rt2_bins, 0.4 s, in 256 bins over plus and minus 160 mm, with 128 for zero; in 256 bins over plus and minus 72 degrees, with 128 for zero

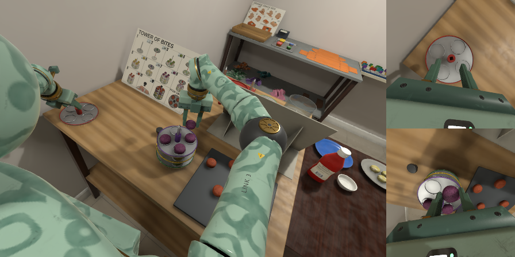R 582 -84 147, -9 -3 -100, 33 -94 0, 39. L 513 414 67, 49 13 -86, 24 -97 -1, 46. Base. Camera 98 -188 605, 70 13 -70, 34 -93 16

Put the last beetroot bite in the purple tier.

0 119 163 113 128 128 128 168 128 128 128 128 128 128 149 128 128 128
